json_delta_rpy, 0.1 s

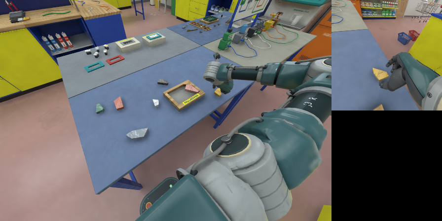R 334 -625 72, 31 -33 -89, -72 -69 0, 32, tips 15 14 125, 15 80 126, 6 43 74, -10 41 66, -22 39 60. Base. Camera 110 -50 547, 48 -35 -81, -59 -81 0

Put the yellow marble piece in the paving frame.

{"arm": {"position": {"x": 0.0, "y": -0.5, "z": -0.6}, "rotation": {"roll": -0.1, "pitch": -0.2, "yaw": -1.1}}}
